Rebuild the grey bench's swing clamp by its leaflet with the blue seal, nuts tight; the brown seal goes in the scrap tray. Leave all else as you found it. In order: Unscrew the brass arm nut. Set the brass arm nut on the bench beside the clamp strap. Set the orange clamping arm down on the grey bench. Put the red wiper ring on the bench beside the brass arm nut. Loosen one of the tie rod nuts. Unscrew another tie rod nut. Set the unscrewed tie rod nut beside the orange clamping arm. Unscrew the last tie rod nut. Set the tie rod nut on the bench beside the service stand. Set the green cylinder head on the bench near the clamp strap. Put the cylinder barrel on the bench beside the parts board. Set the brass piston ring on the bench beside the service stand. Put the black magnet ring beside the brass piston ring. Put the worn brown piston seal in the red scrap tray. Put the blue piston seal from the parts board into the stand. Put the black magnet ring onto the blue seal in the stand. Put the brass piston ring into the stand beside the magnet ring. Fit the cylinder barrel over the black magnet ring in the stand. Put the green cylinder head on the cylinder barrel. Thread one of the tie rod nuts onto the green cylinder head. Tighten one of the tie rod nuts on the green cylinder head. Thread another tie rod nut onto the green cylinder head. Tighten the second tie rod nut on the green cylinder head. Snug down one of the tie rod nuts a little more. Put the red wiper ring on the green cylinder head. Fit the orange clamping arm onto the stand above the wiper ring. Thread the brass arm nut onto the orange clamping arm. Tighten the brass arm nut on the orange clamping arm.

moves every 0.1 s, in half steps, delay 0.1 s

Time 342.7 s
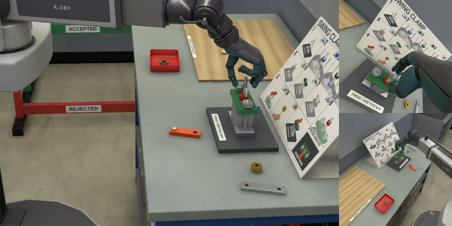C530 R551657573500600500600500508034t514523622i523572623m506573623r492529571l483531560e499610573

R498426499500504500500l500501507
R490438497502518501500r500501503l500501502
R480458493503532500500r500501502l500501504
R470492492503548500500l500501502
R461522490503562500500
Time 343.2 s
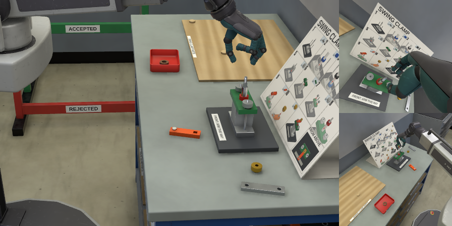C530 R547641572501600501599499490035t514522622i523573623m506573623r491531578l482532569e496596575

R457536489500570500500l500500501
R457542489500570500500
R457544489501570498500
R457544489501570498500
R457544489502570501500
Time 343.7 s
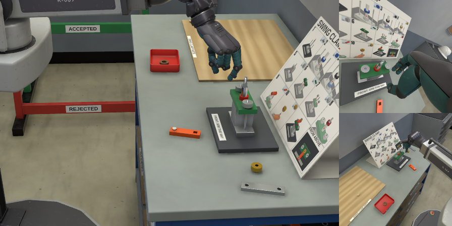C530 R535651569503600503572499430035t514522622i523573623m506573623r491532578l482532570e487603587

R457544489502570501500
R457546489500570500500
R458546488500570500500
R458558490500568500500
R461572490500564500500
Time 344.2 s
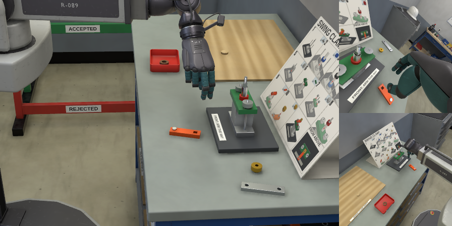C530 R523664566507600501513500401035t514522622i523573623m506573623r491532578l482532570e487613594

R471580491500548500500
R484580494499528502500
R491564498500514503500
R498540499
R501518498
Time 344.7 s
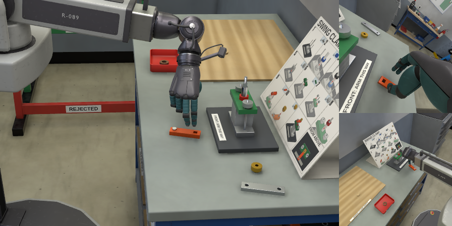C530 R517683565507600498481500402035t514522622i523573623m506573623r491532578l482532570e491630595

R501504498500500500500
hold
hold
R500512500
R502524501502502501500
R502534501
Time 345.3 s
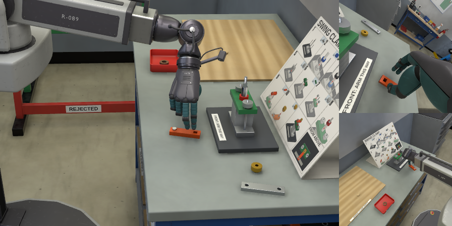C530 R517686565507600498480500402035t514522622i523573623m506573623r491532578l482532570e491632595

R501540498500500500500
R501532498
R501520498
R501510498
hold
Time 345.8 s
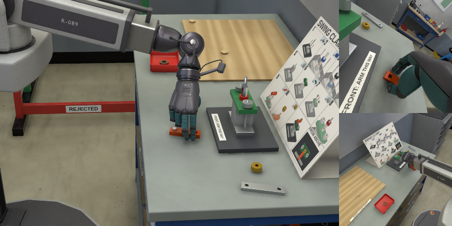C530 R517693565507600498480500402035t514522622i523573623m506572623r491532578l482532570e491638595

Rm500501500
hold
Rt501501500i500499500m500499500
Rt501505500i500495500m500495500
Rt500508500i500492500m500492500
Rt500511500i500489499m500489500
Rt500502500i500499500m500499500
Rt501507498i500497499m500498499r500499497l501500499
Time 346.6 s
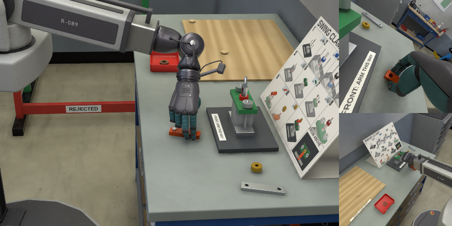C530 R517693565507600498480500402022t515529622i524566623m506566622r491532578l482532570e491638595

Rt502514495i499494499m500496498r500499496l501499496
Rt502517494i499491498m500493498l502499496
Rm500493498r500499496l502499496
Ri499489498m499492498r500499496l502500496
Rt501516495m499492497r500499496l501499496
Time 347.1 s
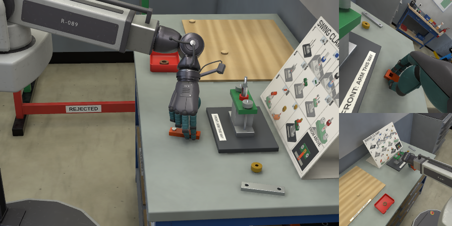C530 R517693565507600498480500402019t515531621i524565623m506565622r491531575l483531566e491638595

Rr500499496l501499496
Rr500499496l500499496
hold
R500500500t502517494i498491498r500499496l500500498
R500492500r500499496l500501498
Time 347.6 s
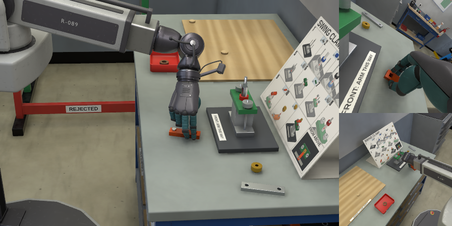C530 R517693565507600499480500402019t515531622i524565623m506565622r492529569l483530559e491638595

R501480498
R501464498r500500496
R503446500
R503428500
R506414502500498500500
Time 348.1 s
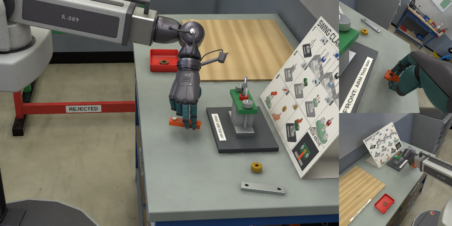C530 R517681565507600499480500402019t515531622i523565623m506565622r492528565l483531557e491628595

R519410511500494500500
R537414521500490500500
R555426528500486500500
R565436532500484500500
R574438524500482500500
